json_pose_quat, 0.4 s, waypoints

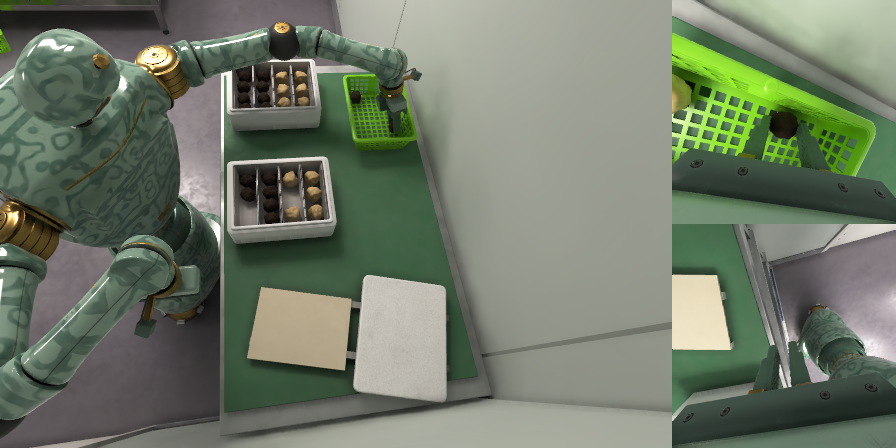R 427 -205 159, 0 0 -100, -87 -50 -1, 14. L 673 526 42, 31 -4 -95, 60 -76 23, 36. Base. Camera 720 -266 921, -8 41 -91, 92 38 9
{"right": {"position": [0.427, -0.205, 0.159], "rotation": [0.003, -0.866, 0.499, -0.001], "gripper": 0.014}, "left": {"position": [0.673, 0.526, 0.042], "rotation": [0.072, 0.928, 0.337, 0.143], "gripper": 0.036}, "base": [0.000, 0.000, 0.000]}

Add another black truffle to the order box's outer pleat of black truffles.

{"right": {"position": [0.427, -0.206, 0.159]}, "left": {"position": [0.657, 0.515, 0.111]}}
